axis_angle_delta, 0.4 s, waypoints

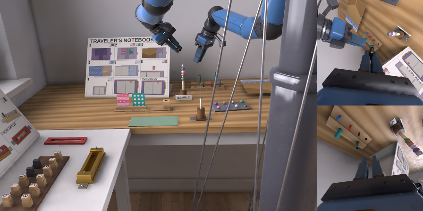R 574 -239 161, 37 16 -91, -36 93 2, 16. L 591 -134 224, -15 -64 -75, 15 74 -66, 10. Base. Camera -484 621 495, 79 -47 -39, -53 -85 -5

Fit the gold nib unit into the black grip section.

right position: -0.2 -2.4 -4.2; rotation: -0.42 0.45 0.79 29.3
left position: -0.1 0.0 0.0; rotation: -0.14 -0.64 -0.75 48.1; gripper: 0.0
base: 0.0 0.0 0.0
